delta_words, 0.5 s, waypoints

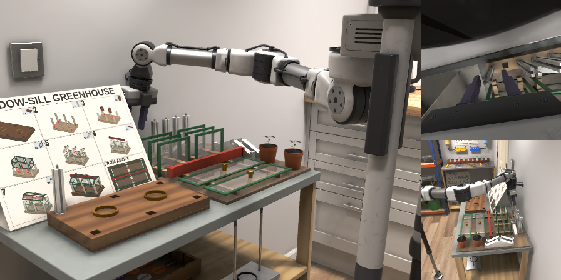R -230 315 1403, -18 98 6, 68 8 73, 46. Base. Camera 446, 0 25 97, 100 -1 0

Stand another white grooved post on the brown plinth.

R down 10 near 1 tipaway 0 B500500500
